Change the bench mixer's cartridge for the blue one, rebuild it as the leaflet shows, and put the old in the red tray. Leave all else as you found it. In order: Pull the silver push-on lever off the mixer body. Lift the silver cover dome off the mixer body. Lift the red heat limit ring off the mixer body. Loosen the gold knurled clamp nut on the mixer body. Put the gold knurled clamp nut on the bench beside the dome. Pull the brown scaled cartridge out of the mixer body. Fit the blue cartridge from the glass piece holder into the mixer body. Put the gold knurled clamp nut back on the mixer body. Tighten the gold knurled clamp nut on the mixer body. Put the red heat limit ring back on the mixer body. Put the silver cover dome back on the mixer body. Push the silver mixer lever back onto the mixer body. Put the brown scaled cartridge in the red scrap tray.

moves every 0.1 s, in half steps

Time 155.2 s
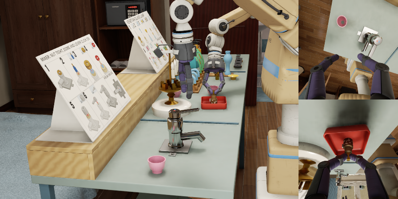C518 R561630689489583445597496475002t500490645i500509646e618545735 L521587552504600499486502599048t500532646i500468647e543503505

Rt500497500i500503500
Rt500496500i500504500
R502494500t500483500i500516500
R504476509t500484501i500516500
R506454523t500489501i500512500
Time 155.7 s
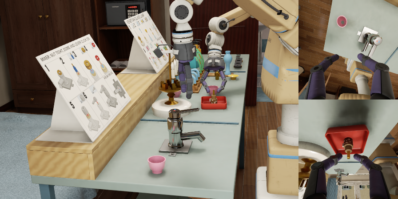C518 R561627691489583445597496475033t500474646i500524646e619544735 L521587552504600499486502599048t500532646i500468647e543503505

R510430531
R508416531i500501500
R506416523
R505424517500498498500
R504442509
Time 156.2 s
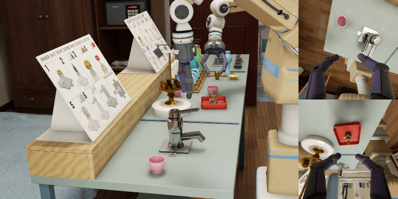C518 R563608698489583445597497475036t500473646i500526646e625540736 L521587552504600499486502599048t500532646i500468647e543503505

R501458506
R502478502
hold
hold
hold
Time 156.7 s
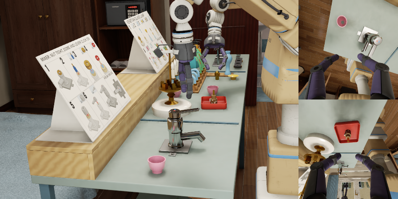C518 R563605699490583445597496476036t500473646i500526646e625538735 L521587552504600499486502599048t500532646i500468647e543503505

hold
hold
R502496498
hold
hold
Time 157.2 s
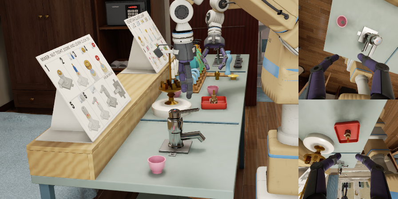C518 R563605699490583445597496476036t500473646i500526646e625538735 L521587552504600499486502599048t500532646i500468647e543503505

done
